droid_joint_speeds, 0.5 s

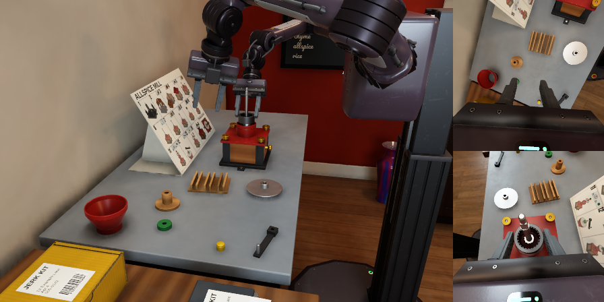R joints 102 57 -108 118 -43 20 -111, 438 -64 167, 1 65 -76, 100 -2 0, 55. L joints 143 66 -121 110 -82 24 -123, 479 295 303, 24 -19 -95, -95 -25 -19, 42. Torso joints 703. Base. Camera 252 1127 553, 19 -90 -40, -98 -21 -1

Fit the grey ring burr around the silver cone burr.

[-0.05, -0.02, -0.02, -0.02, 0.03, -0.03, -0.03, 0.59, 0.00, 0.00, 0.00, 0.00, 0.00, 0.00, 0.00, 0.61, 0.000, 0.000, 0.000, 0.000]
